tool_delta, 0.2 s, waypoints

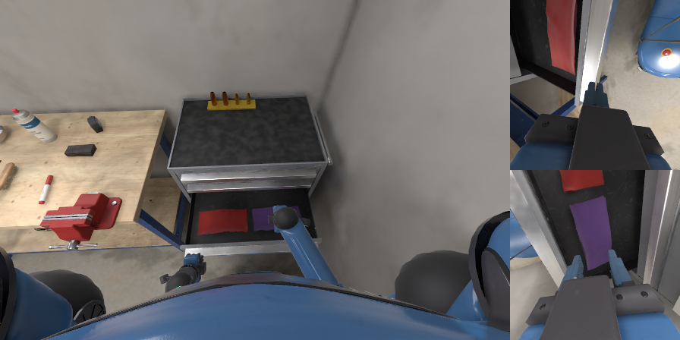R 93 813 283, -2 94 33, -4 -33 94, 49. L -228 879 136, -2 88 47, 4 47 -88, 3. Base. Camera 1657, 0 84 55, 100 0 0

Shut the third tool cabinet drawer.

R451504481491499500507 L501520520510500500497 B500500500
